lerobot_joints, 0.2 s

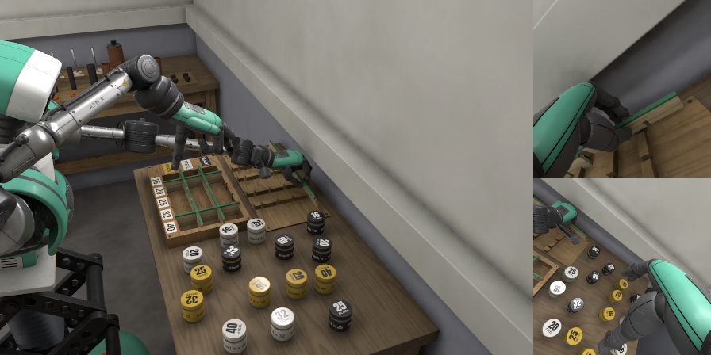R joints 11 127 35 118 114 -71 46, 429 -222 1189, 0 0 -100, 100 0 0, 96, tips 15 -12 123, 24 105 124, 6 106 125, -10 40 67, -22 39 60. L joints 79 10 -68 62 11 -56 62, 757 9 918, 44 1 -90, -90 -1 -44, 1, tips 15 -38 124, 23 -54 126, 6 -55 125, -10 -40 59, -21 -40 54. Torso joints 210. Base. Camera 280 -1004 1642, 29 80 -54, 94 -34 -1
{"right_j1.pos": 11.0, "right_j2.pos": 127.3, "right_j3.pos": 34.9, "right_j4.pos": 117.8, "right_j5.pos": 114.1, "right_j6.pos": -71.0, "right_j7.pos": 45.7, "right_grip.pos": 100, "right_thumb_x.pos": 15.1, "right_thumb_y.pos": -12.3, "right_thumb_z.pos": 123.0, "right_index_x.pos": 23.9, "right_index_y.pos": 105.4, "right_index_z.pos": 124.4, "right_middle_x.pos": 6.1, "right_middle_y.pos": 106.3, "right_middle_z.pos": 125.3, "right_ring_x.pos": -10.2, "right_ring_y.pos": 39.7, "right_ring_z.pos": 66.5, "right_little_x.pos": -21.6, "right_little_y.pos": 38.9, "right_little_z.pos": 60.3, "left_j1.pos": 78.8, "left_j2.pos": 9.7, "left_j3.pos": -68.4, "left_j4.pos": 61.9, "left_j5.pos": 11.2, "left_j6.pos": -56.4, "left_j7.pos": 62.3, "left_grip.pos": 1, "left_thumb_x.pos": 14.5, "left_thumb_y.pos": -37.7, "left_thumb_z.pos": 124.2, "left_index_x.pos": 23.3, "left_index_y.pos": -53.5, "left_index_z.pos": 125.6, "left_middle_x.pos": 6.0, "left_middle_y.pos": -54.5, "left_middle_z.pos": 124.8, "left_ring_x.pos": -9.6, "left_ring_y.pos": -39.7, "left_ring_z.pos": 58.9, "left_little_x.pos": -21.3, "left_little_y.pos": -40.3, "left_little_z.pos": 53.7, "t1.pos": 209.9, "forward.pos": 0.0, "left.pos": 0.0, "turn_left.pos": 0.0}

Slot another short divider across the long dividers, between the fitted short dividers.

{"right_j1.pos": 11.1, "right_j2.pos": 127.3, "right_j3.pos": 34.9, "right_j4.pos": 117.9, "right_j5.pos": 114.1, "right_j6.pos": -71.1, "right_j7.pos": 45.8, "right_grip.pos": 100, "right_thumb_x.pos": 14.9, "right_thumb_y.pos": -12.0, "right_thumb_z.pos": 123.1, "right_index_x.pos": 23.5, "right_index_y.pos": 105.5, "right_index_z.pos": 124.3, "right_middle_x.pos": 5.5, "right_middle_y.pos": 106.3, "right_middle_z.pos": 125.3, "right_ring_x.pos": -10.4, "right_ring_y.pos": 39.9, "right_ring_z.pos": 67.0, "right_little_x.pos": -21.4, "right_little_y.pos": 38.8, "right_little_z.pos": 60.5, "left_j1.pos": 78.2, "left_j2.pos": 13.1, "left_j3.pos": -67.2, "left_j4.pos": 71.2, "left_j5.pos": 14.3, "left_j6.pos": -63.7, "left_j7.pos": 60.6, "left_grip.pos": 0, "left_thumb_x.pos": 16.0, "left_thumb_y.pos": -51.0, "left_thumb_z.pos": 119.5, "left_index_x.pos": 21.7, "left_index_y.pos": -46.1, "left_index_z.pos": 122.6, "left_middle_x.pos": 5.6, "left_middle_y.pos": -48.7, "left_middle_z.pos": 122.0, "left_ring_x.pos": -9.6, "left_ring_y.pos": -40.3, "left_ring_z.pos": 57.6, "left_little_x.pos": -20.9, "left_little_y.pos": -40.3, "left_little_z.pos": 53.1, "t1.pos": 210.0, "forward.pos": 0.0, "left.pos": -0.1, "turn_left.pos": 0.0}
